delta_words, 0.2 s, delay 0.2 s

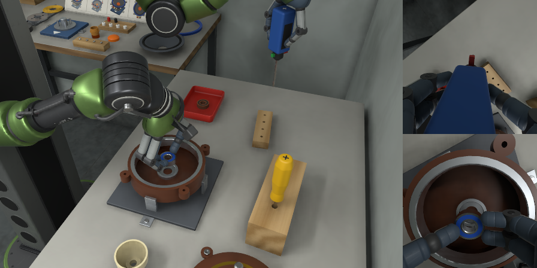R -69 519 518, 1 100 0, -63 1 -77, 22, tips 0 -20 128, 12 20 131, -12 20 131. L 202 388 813, -11 99 -1, 51 5 -86, 35, tips 0 24 143, 12 -28 146, -12 -28 146. Base. Camera 597, 0 66 75, 100 0 0

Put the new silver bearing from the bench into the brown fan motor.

R left 4 down 22 near 2 tipaway 0 close 15t500516490i500487494m500488494 L right 1 up 1 close 15t500462480i500537485m500537483
